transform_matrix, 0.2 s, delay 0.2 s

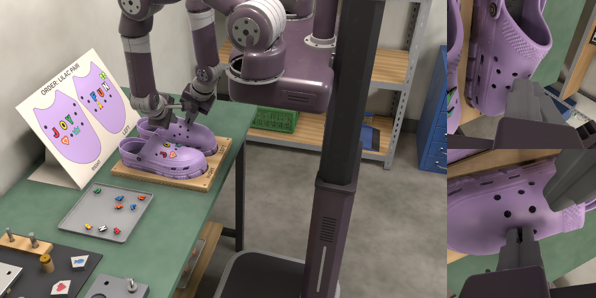R 335 -63 119, 38 -17 -91, 93 2 38, 4. L 369 -3 147, 1 -71 -71, 3 -71 71, 0. Base. Camera -174 1099 903, 26 -77 -58, -95 -31 -1
right matrix: 0.041 0.925 0.378 0.335 0.986 0.024 -0.167 -0.063 -0.164 0.379 -0.911 0.119; gripper: 0.004
left matrix: 1.000 0.029 0.011 0.369 0.028 -0.707 -0.706 -0.003 -0.013 0.706 -0.708 0.147; gripper: 0.000
base: 0.000 0.000 0.000

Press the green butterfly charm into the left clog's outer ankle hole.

right matrix: 0.047 0.924 0.379 0.346 0.999 -0.043 -0.019 -0.074 -0.002 0.380 -0.925 0.119; gripper: 0.007
left matrix: 0.999 0.030 0.023 0.378 0.037 -0.708 -0.706 -0.038 -0.005 0.706 -0.708 0.123
